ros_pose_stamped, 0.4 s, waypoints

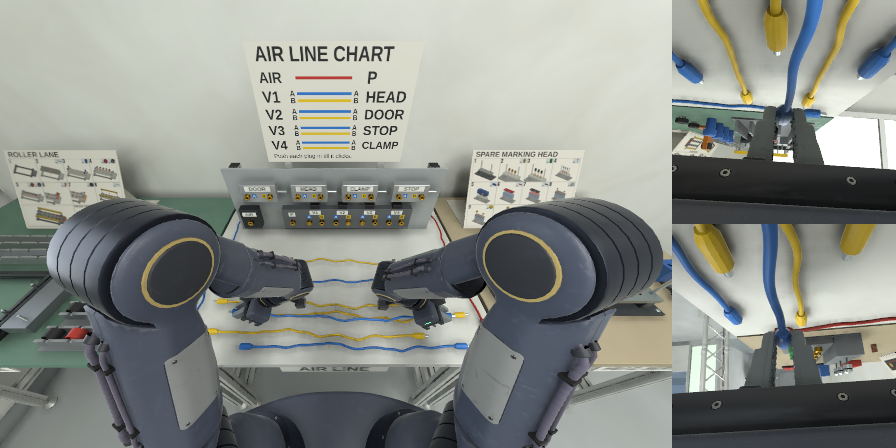R 325 -286 59, -2 -74 -67, 100 -2 0, 14. L 341 250 59, 3 74 -67, -100 3 0, 14. Base. Camera 55 -1 626, 74 -1 -67, -1 -100 0
right_pose: {position: {x: 0.3254, y: -0.2862, z: 0.0590}, orientation: {x: 0.653, y: 0.639, z: -0.290, w: 0.284}}
right_gripper: {position: 0.0141}
left_pose: {position: {x: 0.3412, y: 0.2501, z: 0.0593}, orientation: {x: -0.636, y: 0.656, z: 0.282, w: 0.293}}
left_gripper: {position: 0.0141}
base: {forward: 0.0000, left: 0.0000, turn_left: 0.000}

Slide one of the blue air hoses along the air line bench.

right_pose: {position: {x: 0.3216, y: -0.2883, z: 0.0187}, orientation: {x: 0.654, y: 0.638, z: -0.291, w: 0.283}}
right_gripper: {position: 0.0001}
left_pose: {position: {x: 0.3373, y: 0.2476, z: 0.0190}, orientation: {x: -0.637, y: 0.656, z: 0.283, w: 0.291}}
left_gripper: {position: 0.0000}
base: {forward: 0.0002, left: 0.0001, turn_left: 0.000}
